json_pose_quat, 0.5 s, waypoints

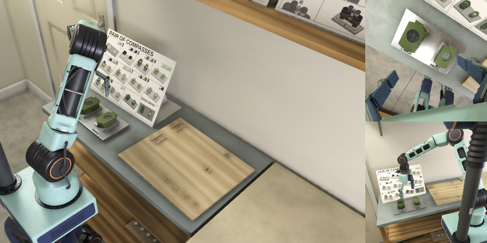R 372 337 155, 1 0 -100, 74 -67 1, 138. Base. Camera -271 -859 1147, 53 54 -65, 72 -69 2
{"arm": {"position": [0.372, 0.337, 0.155], "rotation": [0.004, 0.913, 0.407, 0.004], "gripper": 0.138}, "base": [0.000, 0.000, 0.000]}

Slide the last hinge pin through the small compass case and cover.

{"done": true}
